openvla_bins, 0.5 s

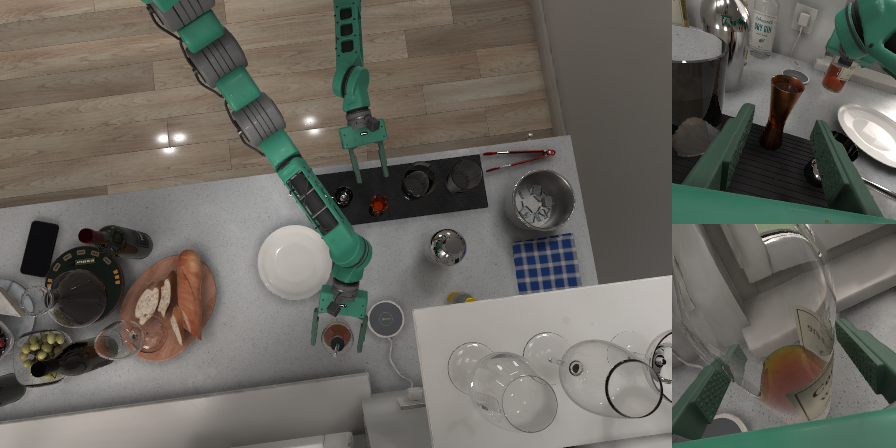R 2 291 1241, -13 95 30, -99 -15 2, 103. L 93 -114 1275, 23 96 13, -97 24 -2, 58. Base. Camera 2282, 0 -12 -99

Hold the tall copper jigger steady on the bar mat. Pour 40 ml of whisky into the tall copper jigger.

128 125 127 128 128 128 255 128 128 128 128 128 128 142 128 128 128
